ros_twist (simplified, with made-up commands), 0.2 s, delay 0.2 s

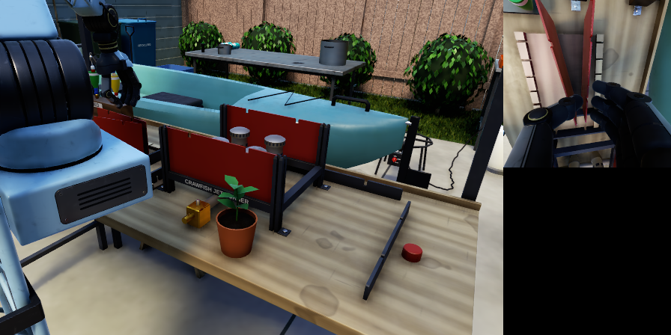R 480 599 203, 15 2 -99, 97 18 15, 14, tips 0 -19 175, 30 17 178, 0 18 179, -30 17 178. Base. Camera -96 -614 544, 65 63 -42, 71 -71 3

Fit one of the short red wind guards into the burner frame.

twist: {linear: {x: 0.002, y: 0.050, z: -0.042}, angular: {x: -0.01, y: -0.01, z: -0.01}}
gripper: {position: 0.013}
thumb: {thumb_x: 0.000, thumb_y: 0.000, thumb_z: 0.000}
index: {index_x: 0.000, index_y: 0.000, index_z: 0.000}
middle: {middle_x: 0.000, middle_y: 0.000, middle_z: 0.000}
ring: {ring_x: 0.000, ring_y: 0.000, ring_z: 0.000}
cmd_vel: {linear: {x: 0.000, y: 0.000}, angular: {z: 0.00}}
